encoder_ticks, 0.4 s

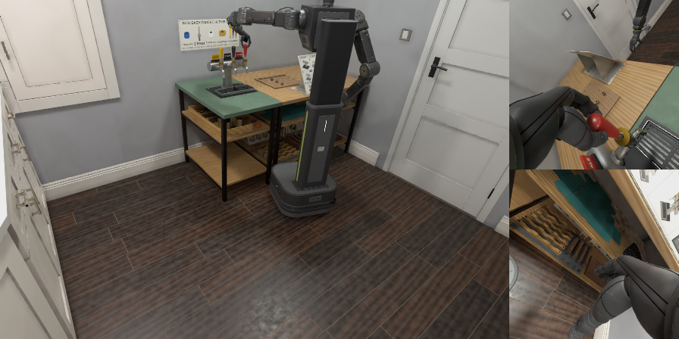R joints -40 13 0 83 1 -11 -2, 163 -299 660, -7 -19 -98, 99 13 -10, 81, tips 13 -10 103, 18 89 104, 3 90 105, -11 90 102, -24 88 86. L joints 88 49 -100 53 134 -78 -91, 574 342 1084, 0 0 -100, -6 100 0, 22, tips 13 -21 105, 21 -56 106, 6 -56 105, -8 -34 48, -18 -34 44. Torso joints 865. Base. Camera -1683 953 1515, 80 -26 -55, -28 -96 5
1598,2191,2049,2989,2060,1923,2029,81,13,-10,103,18,89,104,3,90,105,-11,90,102,-24,88,86,3048,2608,907,2647,3569,1161,1011,22,13,-21,105,21,-56,106,6,-56,105,-8,-34,48,-18,-34,44,865,0,0,2048

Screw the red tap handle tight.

1599,2192,2049,2988,2060,1923,2029,81,13,-10,103,18,89,104,3,90,105,-11,90,102,-24,88,86,3048,2607,907,2647,3569,1160,1011,22,13,-20,105,21,-57,106,6,-56,105,-8,-35,48,-18,-34,44,865,0,0,2048
